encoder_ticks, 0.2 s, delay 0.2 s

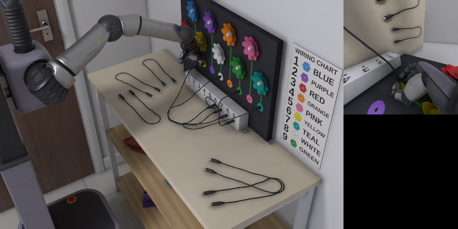R joints 118 -15 -17 56 -125 43 47, 689 -80 122, 57 -31 -76, -1 93 -38, 7, tips 15 25 90, 15 54 92, 5 36 61, -8 34 55. Torso joints 724. Base. Camera -89 -1319 1013, 36 70 -62, 87 -49 -6
3391,1880,1856,2689,629,2538,2587,7,15,25,90,15,54,92,5,36,61,-8,34,55,724,0,0,2048

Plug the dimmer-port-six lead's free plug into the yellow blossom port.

3493,1869,1909,2821,627,2506,2558,7,15,24,90,14,53,92,5,37,62,-8,34,55,724,0,0,2048
